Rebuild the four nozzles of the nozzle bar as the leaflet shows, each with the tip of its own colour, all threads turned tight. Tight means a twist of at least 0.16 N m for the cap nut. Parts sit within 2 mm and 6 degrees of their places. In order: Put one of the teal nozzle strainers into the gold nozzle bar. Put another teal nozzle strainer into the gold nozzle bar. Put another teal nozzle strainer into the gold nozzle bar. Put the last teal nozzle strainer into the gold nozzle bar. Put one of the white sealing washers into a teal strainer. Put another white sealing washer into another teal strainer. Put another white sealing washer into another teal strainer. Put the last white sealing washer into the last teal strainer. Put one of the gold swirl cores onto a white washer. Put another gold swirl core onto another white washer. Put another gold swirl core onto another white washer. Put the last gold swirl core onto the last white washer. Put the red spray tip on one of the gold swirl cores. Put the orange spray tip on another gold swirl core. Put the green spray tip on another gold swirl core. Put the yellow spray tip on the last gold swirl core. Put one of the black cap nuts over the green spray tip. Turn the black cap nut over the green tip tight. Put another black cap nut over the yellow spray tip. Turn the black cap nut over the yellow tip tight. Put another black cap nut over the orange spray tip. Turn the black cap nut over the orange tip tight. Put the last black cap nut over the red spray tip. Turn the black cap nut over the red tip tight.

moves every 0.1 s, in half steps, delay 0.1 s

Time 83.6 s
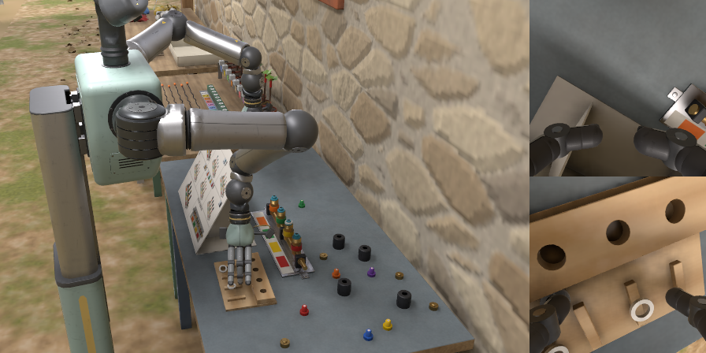C527 R482744576500595470501470405075t500453645i523600631m500545646r477600631e517628555 L488705709499600500570500429021t500521629i523398630m500482631r477398630e423604727

R498482498
R498476498
R500474498
R500480498
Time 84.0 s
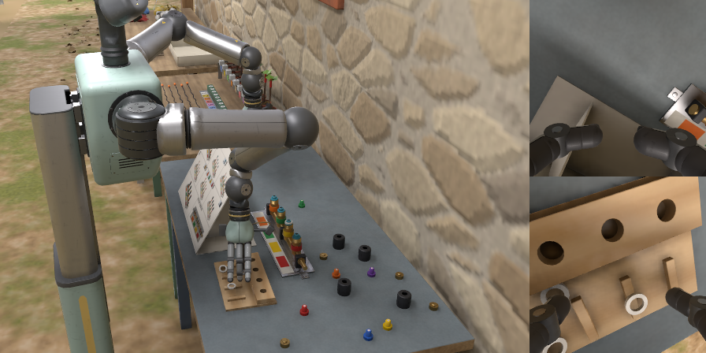C527 R482741575501595470500470405075t500453645i523600631m500545646r477600631e518626554 L488705709499600500570500429021t500521629i523398630m500482631r477398630e423604727

R498488498
R498494498
hold
hold
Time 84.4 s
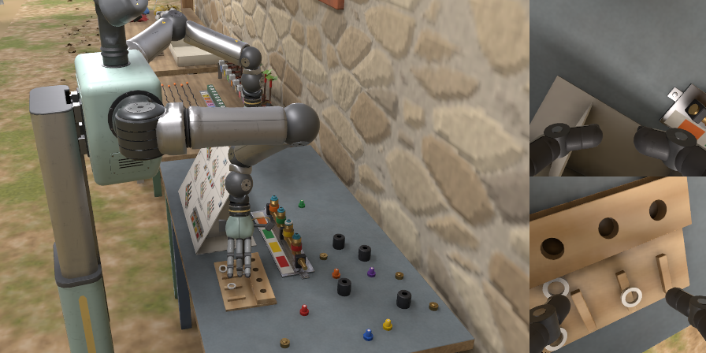C527 R482738576500595470500470405075t500453645i523600631m500545646r477600631e518624554 L488705709499600500570500429021t500521629i523398630m500482631r477398630e423604727

R500496498502506500500t500502500i500502498m500498500r500502498
R498494498502512498500t500505495m500494495
R498494496502518494500t500509490m500491490
R498494496502522492500t500511486m500489486
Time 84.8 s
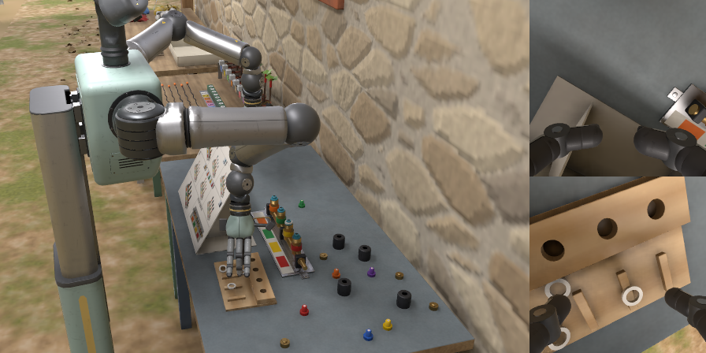C527 R482737576500596471496471405071t500455644i523600632m500543646r477600632e518624552 L488705709499600500570500429021t500521629i523398630m500482631r477398630e423604727

R500492500504522492500t500511487m500490488r500503497
R500492500504522494500t500509491m500490493
R498494500502520494500m500490497
R498496500502518496500m500494499
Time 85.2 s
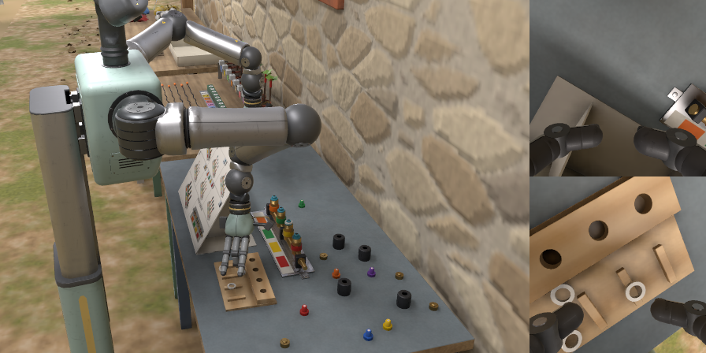C527 R482736576500596472479473406045t500467630i523600632m500530631r477599632e518623550 L488705709499600500570500429021t500521629i523398630m500482631r477398630e423604727

R498496500502516496500t500502501m500495500e500492500
R498496500502514496500t500504502
R498498500502514496500t500506501m500499499
R498498500502516496500t500507499i500501499m500497498r500502499
